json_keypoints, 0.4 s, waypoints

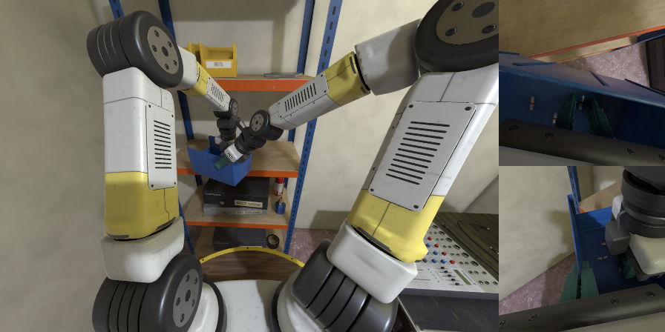R 505 104 146, 38 61 -70, 87 -49 3, 3. L 593 73 75, 2 -2 -100, -49 -87 0, 21. Camera -46 -1 476, 85 -1 -52, -1 -100 0
{"right": {"points": [459.7, 30.3, 229.8, 494.8, 109.5, 146.0, 514.6, 98.2, 146.7]}, "left": {"points": [591.3, 74.6, 195.2, 583.2, 54.8, 75.3, 603.5, 90.7, 75.1]}}

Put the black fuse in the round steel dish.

{"right": {"points": [459.3, 30.4, 230.1, 496.0, 108.9, 146.4, 513.7, 98.8, 147.2]}, "left": {"points": [593.4, 72.6, 192.2, 584.6, 56.6, 72.2, 602.4, 88.2, 72.1]}}
